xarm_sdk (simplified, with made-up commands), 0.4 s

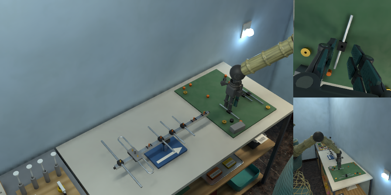R 665 -443 873, 0 0 -100, -19 -98 0, 35. Base. Camera 51 966 2231, 50 -55 -67, -74 -67 0
arm.set_servo_cartesian([664.8, -443.4, 872.9, -179.8, -0.1, -11.2])
arm.set_gripper_position(268)
base.move(0.0, 0.0, 0.0)

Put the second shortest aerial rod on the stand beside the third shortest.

arm.set_servo_cartesian([665.3, -443.4, 869.4, -180.0, -0.1, -11.5])
